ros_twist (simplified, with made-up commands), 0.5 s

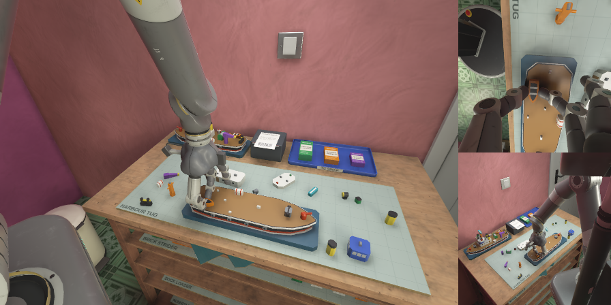R 446 132 70, -4 -1 -100, 89 46 -4, 17, tips 0 -24 176, 30 96 175, 0 16 177, -30 96 176. Base. Camera 191 -269 505, 56 64 -53, 73 -68 -5

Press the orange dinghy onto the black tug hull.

twist: {linear: {x: 0.000, y: 0.001, z: 0.002}, angular: {x: 0.00, y: 0.00, z: -0.01}}
gripper: {position: 0.036}
thumb: {thumb_x: 0.000, thumb_y: -0.012, thumb_z: 0.001}
index: {index_x: 0.000, index_y: 0.037, index_z: -0.021}
middle: {middle_x: 0.000, middle_y: 0.031, middle_z: 0.004}
ring: {ring_x: 0.000, ring_y: 0.041, ring_z: -0.025}
cmd_vel: {linear: {x: 0.000, y: 0.000}, angular: {z: 0.000}}
